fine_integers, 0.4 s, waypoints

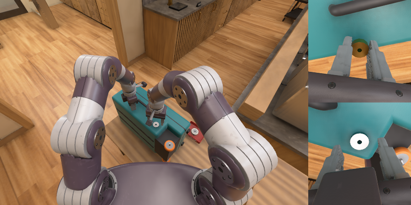R 386 -9 373, -1 0 -100, -18 -98 1, 58. L 490 127 368, 0 0 -100, -92 -40 0, 26. Base. Camera 17 1 1042, 60 0 -80, 0 -100 0
38615,-912,37258,31237,-2793,-205,5760,48986,12740,36779,26306,-17173,-69,2615,0,0,0

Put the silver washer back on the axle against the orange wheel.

38527,-1039,37197,31242,-2792,-203,5760,48962,12747,36804,26317,-17178,-78,15,4,-4,3
